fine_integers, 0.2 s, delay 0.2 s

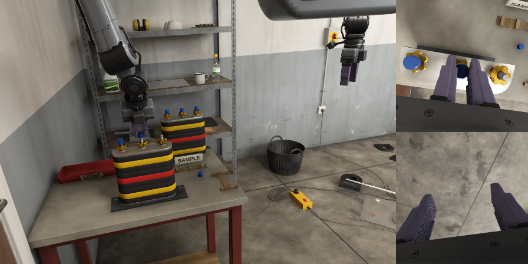R 360 -300 348, 0 0 -100, 65 -76 0, 76. L 196 503 259, 43 8 -90, 18 -98 0, 18. Base. Camera -668 359 573, 93 -5 -36, -7 -100 -5
35975,-30000,34817,-29432,-10961,-54,7588,19596,50337,25920,-30124,-2711,-6873,1834,0,0,0

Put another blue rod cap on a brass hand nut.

35975,-30005,34821,-29435,-10961,-58,7588,19590,50348,24892,-30114,-2705,-6874,0,3,-1,0
